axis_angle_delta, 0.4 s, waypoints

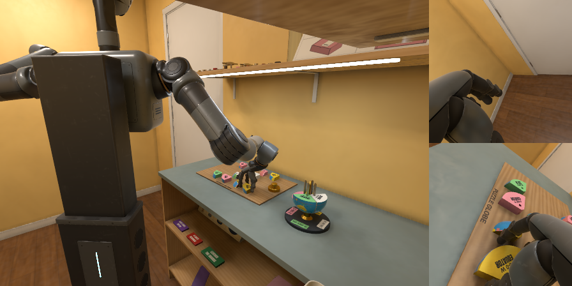R 276 -481 29, -8 0 -100, 83 56 -6, 87, tips 17 22 124, 28 96 125, 6 153 101, -17 98 121. L 416 443 463, 0 -1 -100, -100 -1 0, 96, tips 17 13 122, 29 -106 123, 6 -107 125, -18 -107 121. Base. Camera -666 -384 495, 97 7 -25, 6 -100 -1

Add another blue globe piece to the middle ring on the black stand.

right position: 0.0 0.0 0.0; gripper: 7.5; thumb: 0.0 0.8 0.0; index: -0.1 -0.7 0.0; middle: 0.0 0.0 0.0; ring: 0.1 -1.0 0.0
left position: 0.0 0.0 0.0
base: 0.0 0.0 0.0
